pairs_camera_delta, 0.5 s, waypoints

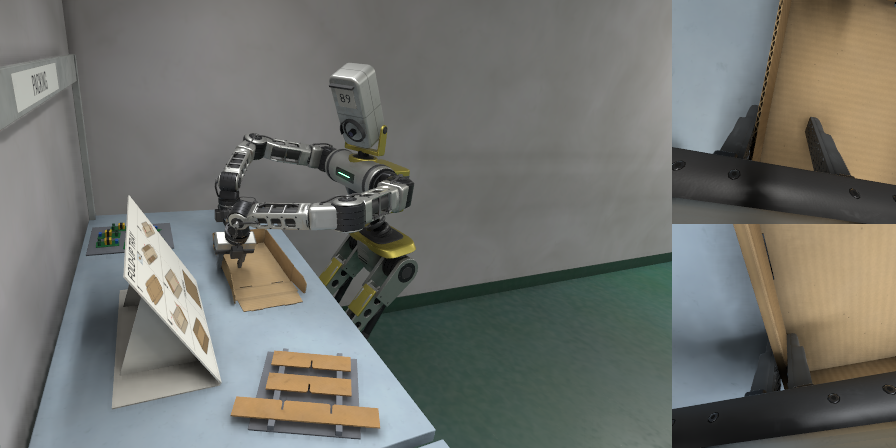R -361 58 1394, -10 93 36, 43 37 -82, 8. L -322 120 1250, -32 69 65, 89 0 45, 50. Base. Camera 615, 9 -93 -36

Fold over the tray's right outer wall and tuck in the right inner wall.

R: position x=-1 y=+0 z=+0 rotation rx=-0.1 ry=+0.1 rz=-0.1 grip=-8 | L: position x=+28 y=-66 z=+0 rotation rx=-3.1 ry=-1.4 rz=+1.4 grip=-39
